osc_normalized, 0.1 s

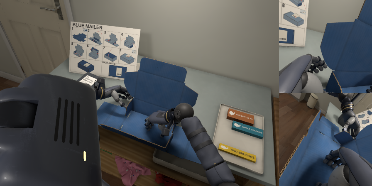R 520 -39 817, 1 0 -100, 21 98 0, 53, tips 15 13 124, 21 80 125, 4 82 125, -12 81 122, -27 83 109. L 613 141 859, 4 -84 -55, -100 -8 5, 67, tips 14 -6 125, 21 -88 125, 4 -88 125, -13 -88 122, -28 -89 109. Base. Camera -27 -184 1601, 67 28 -69, 40 -92 1

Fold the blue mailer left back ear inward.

[0.000, 0.000, 0.000, 0.000, 0.000, 0.000, -0.04, 0.000, 0.000, 0.000, 0.003, 0.006, -0.003, 0.000, 0.000, 0.000, 0.000, 0.000, 0.000, 0.000, 0.000, 0.000, 0.020, -0.045, 0.007, -0.084, 0.000, 0.001, -0.40, 0.000, 0.000, 0.000, 0.000, 0.000, 0.000, 0.000, 0.000, 0.000, 0.000, 0.000, 0.000, 0.000, 0.000, 0.000, 0.000, 0.000, 0.000]
